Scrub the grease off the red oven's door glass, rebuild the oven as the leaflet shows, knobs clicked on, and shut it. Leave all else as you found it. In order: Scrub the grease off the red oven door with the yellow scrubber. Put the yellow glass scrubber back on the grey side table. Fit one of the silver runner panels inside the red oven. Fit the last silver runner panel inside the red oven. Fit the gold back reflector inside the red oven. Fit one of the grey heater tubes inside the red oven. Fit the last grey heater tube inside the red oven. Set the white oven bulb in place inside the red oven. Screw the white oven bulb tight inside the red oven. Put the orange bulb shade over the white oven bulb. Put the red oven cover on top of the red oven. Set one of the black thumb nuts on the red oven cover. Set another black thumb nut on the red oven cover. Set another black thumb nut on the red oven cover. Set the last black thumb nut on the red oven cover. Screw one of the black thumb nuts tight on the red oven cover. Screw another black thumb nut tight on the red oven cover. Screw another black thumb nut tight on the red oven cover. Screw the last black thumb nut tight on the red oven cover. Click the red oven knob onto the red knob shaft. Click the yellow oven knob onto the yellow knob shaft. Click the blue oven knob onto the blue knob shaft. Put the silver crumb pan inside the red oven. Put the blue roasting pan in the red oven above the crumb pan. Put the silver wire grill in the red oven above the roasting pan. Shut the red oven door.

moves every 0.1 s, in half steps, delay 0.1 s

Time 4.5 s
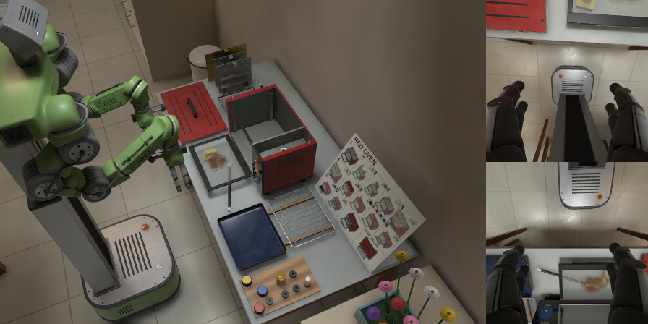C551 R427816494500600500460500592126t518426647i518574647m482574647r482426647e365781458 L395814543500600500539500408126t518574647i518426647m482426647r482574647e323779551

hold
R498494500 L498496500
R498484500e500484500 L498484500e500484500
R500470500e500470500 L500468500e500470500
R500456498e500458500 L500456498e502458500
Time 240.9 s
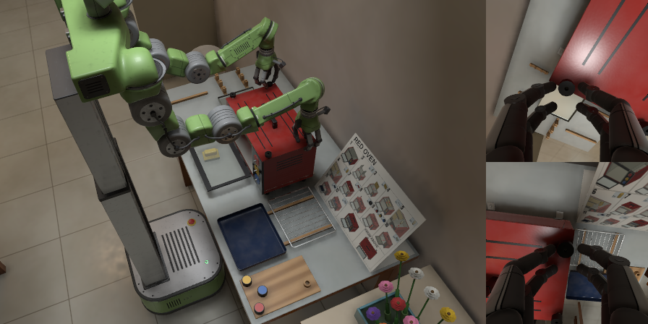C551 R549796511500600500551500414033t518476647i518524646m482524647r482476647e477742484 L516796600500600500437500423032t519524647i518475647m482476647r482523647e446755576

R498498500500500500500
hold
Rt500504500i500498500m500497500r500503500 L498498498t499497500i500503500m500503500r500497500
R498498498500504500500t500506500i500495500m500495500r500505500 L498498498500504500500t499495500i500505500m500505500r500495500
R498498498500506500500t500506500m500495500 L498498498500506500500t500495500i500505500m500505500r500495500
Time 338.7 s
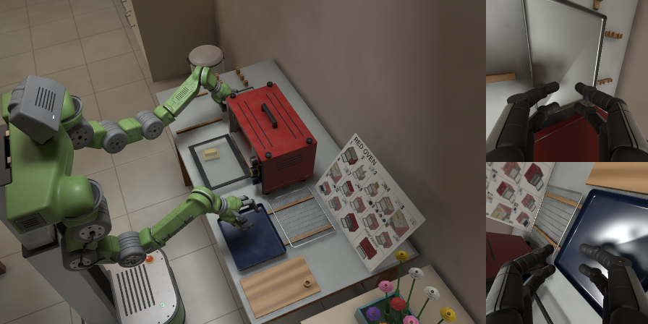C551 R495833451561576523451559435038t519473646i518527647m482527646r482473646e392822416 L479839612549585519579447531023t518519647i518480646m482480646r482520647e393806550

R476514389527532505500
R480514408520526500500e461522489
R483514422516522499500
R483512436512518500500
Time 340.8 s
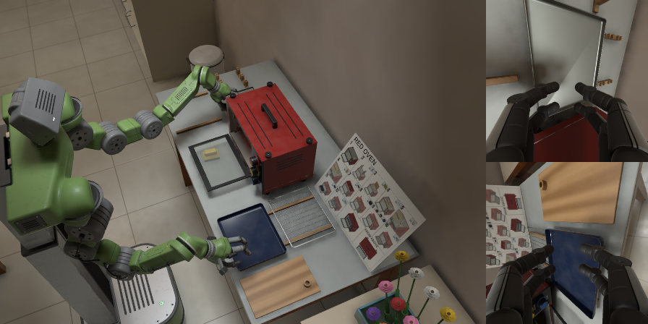C551 R485838420565571526434570475038t519473646i518527647m482527646r482473646e381837414 L477839614549585520579447531023t518519647i518480646m482480646r482520647e390806554

B487545502
B489536502
B494521501
hold
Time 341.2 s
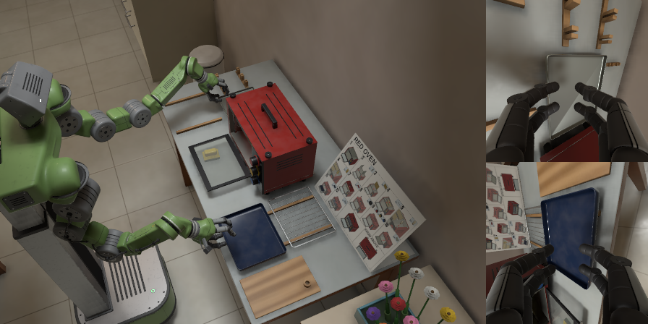C551 R472836439566571525434571473038t519473646i518527647m482527646r482473646e370837430 L462839633550585519578447532023t518519647i518480646m482480646r482520647e377806569

hold
hold
hold
hold
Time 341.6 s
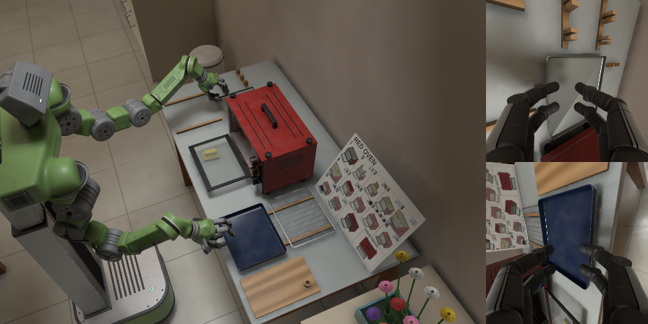C551 R473838437565571526434570474038t519473646i518527647m482527646r482473646e369837431 L464839631549585520579447532023t518519647i518480646m482480646r482520647e377806570

hold
hold
hold
hold
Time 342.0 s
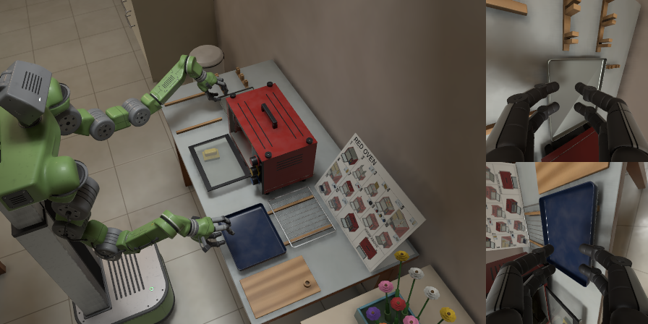C551 R472837439566571526434570474038t519473646i518527647m482527646r482473646e369837431 L462839633549585519578447532023t518519647i518480646m482480646r482520647e376806570

hold
Rt500502500i500497500m500498500r500502500 L498508488
Rt500504500i500495500m500496500r500505500 L499522476500502500500
Rt500504500i500495500m500496500 L501536461
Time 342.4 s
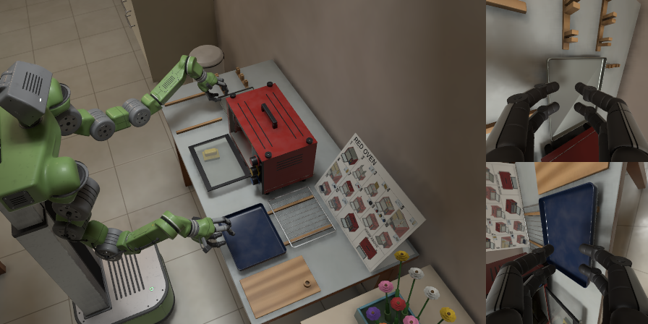C551 R472837439565571526434570474037t519473646i518526647m482527646r482473646e369837431 L463840632549585520579447532023t518519647i518480646m482480646r482520647e376807569

Rt500504500i500496500m500496500r500505500 L501544455500502500500
Rt500501500i500498500m500499500r500501500 L503552461500502500500
Rt500505499i500492498m500493498r500507498 L505550473
Rt500501500i500499500m500499500r500502500 L506540487502502500500
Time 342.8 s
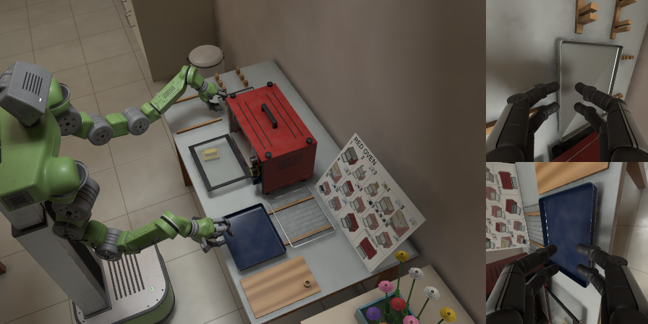C551 R472837438565571526434570474027t519478646i518521647m482522646r482478646e369837431 L463849623549585519579447531023t518519647i518480646m482480646r482520647e374814564

Rt500503499i500495499m500495499r500505499 L504530497
Rt500508497i500488496m500488496r500512496 L502516500
Rt500501500i500499500m500499500r500501500
Rt500497502i500506502m500504502r500495502
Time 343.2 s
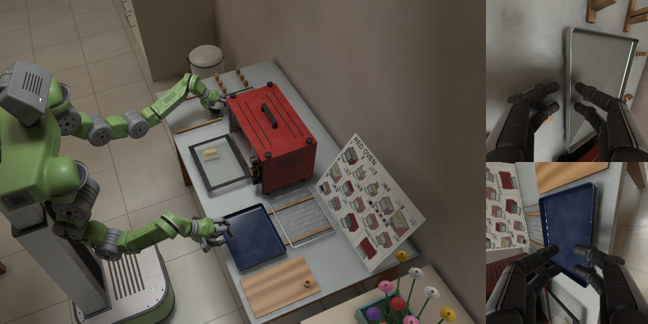C551 R472837439565571526434570474016t519483645i518514645m482516645r482485645e369837431 L464856622549585519579447530023t518519647i518480646m482480646r482520647e374816563

hold
hold
Ri500502500
R498498500
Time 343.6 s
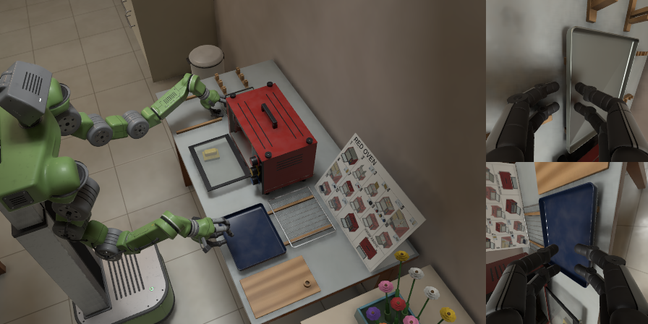C551 R472837439565571526434570474024t519480647i518520647m482520647r482480647e369837431 L464856622550585519579447530023t518519647i518480646m482480646r482520647e374816562

L498496500
hold
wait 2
L502498500500498500500t500495500i500504500m500505500r500495500
L506498499
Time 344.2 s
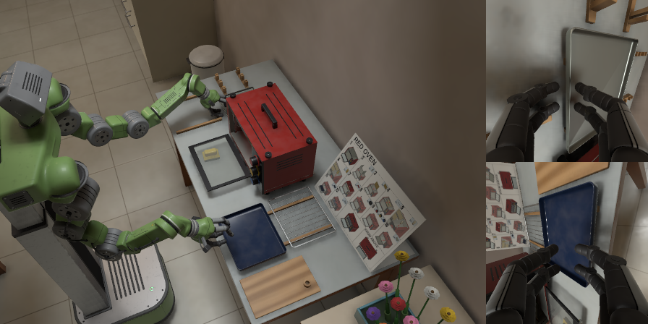C551 R472837439565571526434570474024t519480647i518520646m482520647r482480647e369837431 L464856622550585519579447530023t518519647i518480646m482480646r482520647e374816563

L506498499500498500500t500495500i500504500m500505500r500495500
L502498500500498500500t500495500i500504500m500505500r500495500
Lt500495500i500504500m500505500r500495500
L498498498t500495500i500504500m500505500r500495500
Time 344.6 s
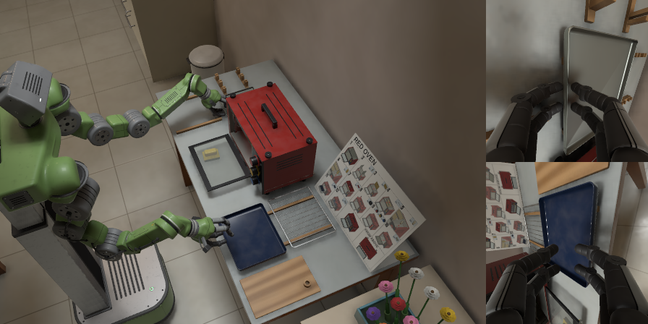C551 R472837439565571526434570474024t519480647i518520646m482520647r482480647e369837431 L465856622549585520579447531011t518512647i518485646m482486647r482513647e375816563

Lt500495500i500504501m500500499r500494500
Lt500495500i500504501m500499500r500494500
Lt500500499i500505500r500500499
Lt500494497i500510496m500509497r500490496
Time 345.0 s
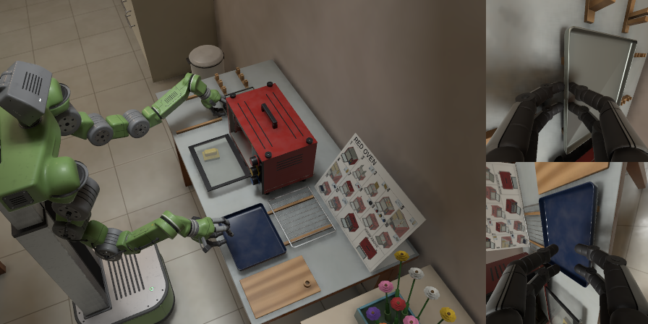C551 R472837439565571526434570474024t519480647i518520646m482520647r482480647e369837431 L465856622549585520579447531003t518508647i518488648m482487646r482509648e375816563

Lt500493496i500510494m500511496r500490495
Lt500491497i500510495m500511496r500488495
Lt500491496i500511495r500488494
Lt500491496i500512495m500511496r500486494
Lt500490495i500513494m500512495r500486493
L498496498t500489495i500514494m500513494r500485493
L493482497500498498500t500488494i500515493m500514493r500483492
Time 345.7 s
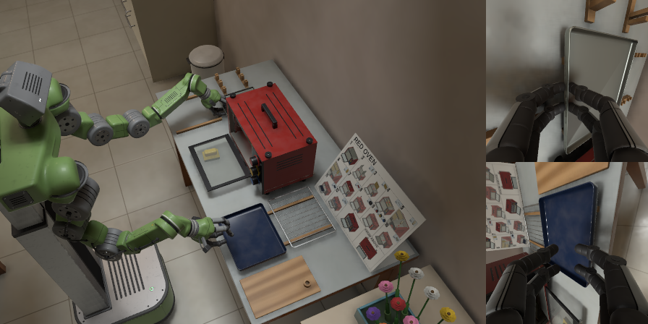C551 R472837439565571526434570474024t519480647i518520646m482520647r482480647e369837431 L465856622549585520579447531000t518507647i518491646m482491646r482508646e375816563

L482466493501498496500t500487494i500517493m500515493r500482492
L453462481t500487493i500518491m500517492r500482491
R498498498 L424468468t500486493i500519491m500517492r500480490
L402474460t500485492i500519490m500518491r500479489
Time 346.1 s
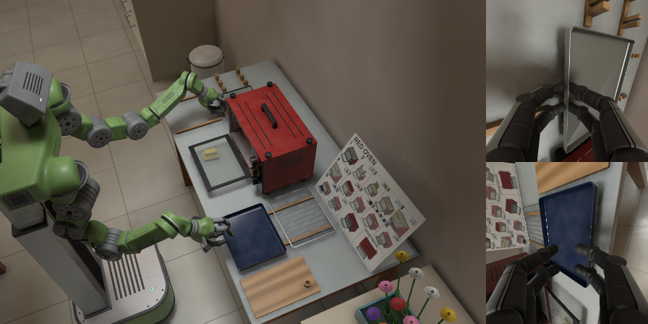C551 R472837439565571526434570474024t519480647i518520646m482520647r482480647e369837431 L461851621550584520578446532000t518507647i518491646m482491645r482507646e371819561

L392478456t500484491i500520490m500520490r500478488
L389484452t500483490i500521489m500521489r500477487
L389484452t500482490i500522489m500522489r500476486
L389482452t500481490i500523488m500523488r500475485
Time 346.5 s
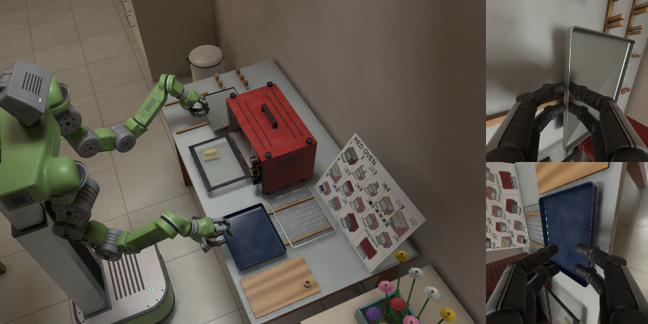C551 R472837439565571526434570474024t519480647i518520646m482520647r482480647e369837431 L439847612551584521578445532000t518507646i518491645m482492645r482507646e357829552

L390482450t500481489i500524487m500524487r500474484
L400482438t500480488i500526486m500525486r500472483
L417480420t500479488i500527485m500526485r500471482
L455480403
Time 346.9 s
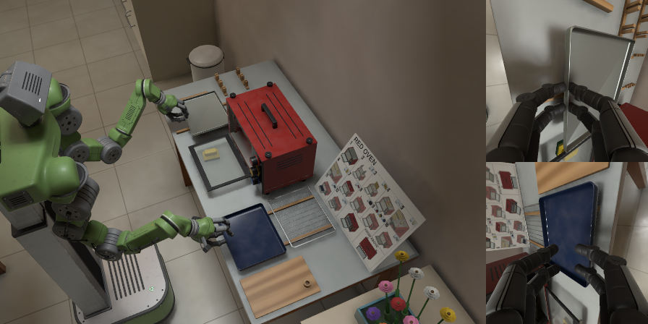C551 R472837439565571526434570474024t519480647i518520646m482520647r482480647e369837431 L416843601551584521577445532000t518506646i518492645m482492645r482507646e342834541

L493482389t500478486i500528483m500528483r500469480
L522484386
L539486386t500476485i500530482m500530481r500467478
L545484387t500475485m500531481r500466477
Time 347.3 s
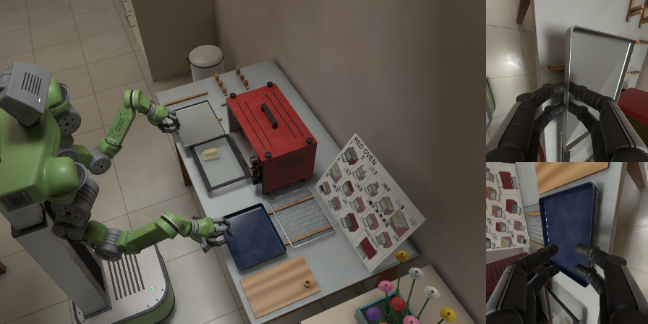C551 R472837439565571526434570474024t519480647i518520646m482520647r482480647e369837431 L412840579550584521578446532000t518506646i518492645m482492645r482507646e334836530

L544486390t500475484i500531481m500532480r500465476
L544486390500502498500t500474483i500532480m500533479r500464475
L544486392t500473482i500533479m500533478r500463473
L545488397i500534478m500534477r500462472
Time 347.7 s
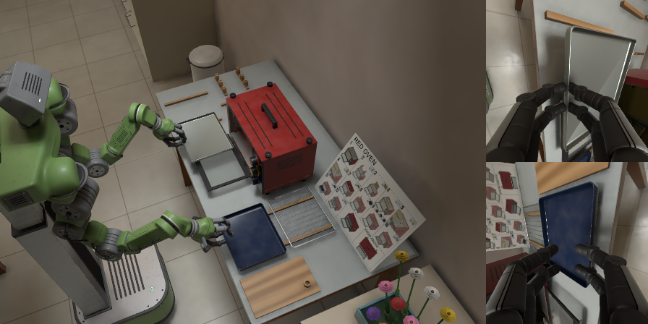C551 R472837439565571526434570474024t519480647i518520646m482520647r482480647e369837431 L422837555550584521578446531000t518506646i518492645m482493645r482507646e335835526

L543494408t500472481i500535477m500535476r500462471
L535498430t500471480i500536476m500536475r500461470
L527498450i500537475m500537474r500460469
L517498470t500470479i500537474m500537473r500459468
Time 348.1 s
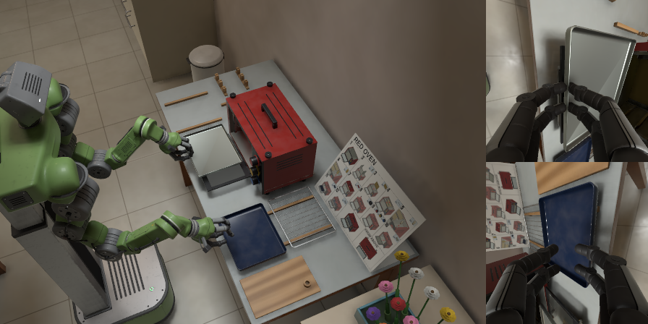C551 R472837439565571526434570474024t519480647i518520646m482520647r482480647e369837431 L431836536550584521578446531000t518506646i518492645m482493645r482507646e341834523

L507500484t500469478i500538473m500538472r500458466
L501500494t500469477i500539472m500539471r500458465
Lt500468477m500540470r500457464
L498496500t500467476i500540471m500540469r500456463
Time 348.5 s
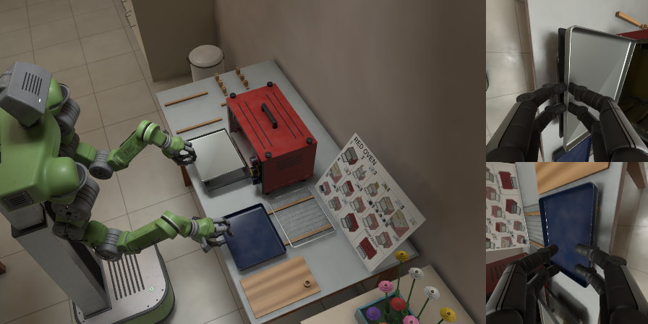C551 R472837439565571526434570474024t519480647i518520646m482520647r482480647e369837431 L434836531550584521578446531000t518506646i518492644m482493645r482507646e344833522

Lt500467475i500541469m500541467r500456461
L498498500500500498500t500466474i500542468m500542466r500455460
L498498500
L500500502
L511512504499502496500
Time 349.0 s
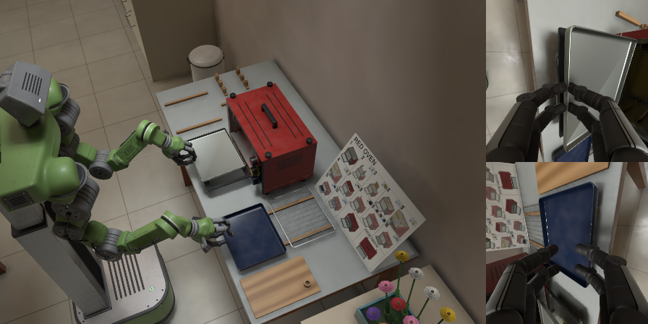C551 R472837439565571526434570474024t519480647i518520646m482520647r482480647e369837431 L434836531550584520578446531000t518506646i518492644m482493645r482507646e344833522

L522526508497504494500
L533526512497504494500
L537520513
L540510515499500496500
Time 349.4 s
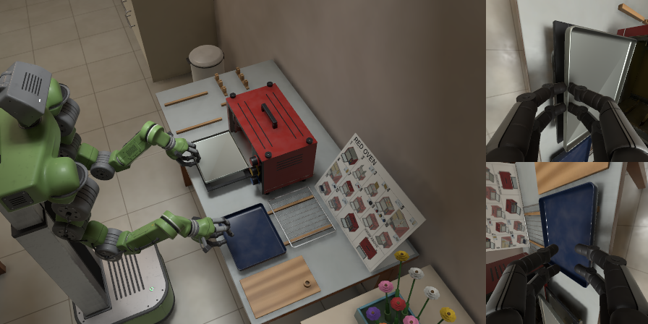C551 R472837439565571526434570474024t519480647i518520646m482520647r482480647e369837431 L439841533552583518578445531000t518506646i518492644m482493645r482507646e345835523

L540504519
L549498523
L562498527
L573498530
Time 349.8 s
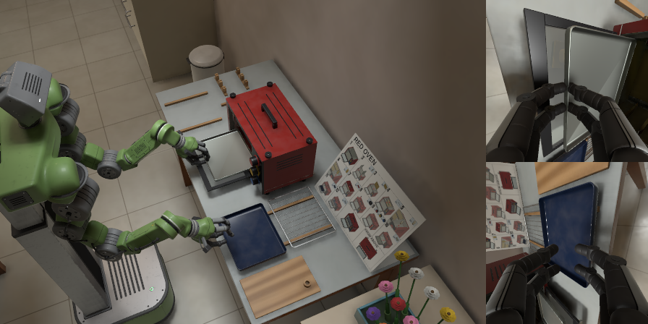C551 R472837439565571526434570474024t519480647i518520646m482520647r482480647e369837431 L448843536553583517577444531000t518506646i518492644m482493645r482507646e352835524

R498502500500500502500 L580498533
R496520499496500509500 L582496535
R495540497491500518500 L580496535
R496560499489500527500 L572498533t500466473i500542469m500543465r500454459
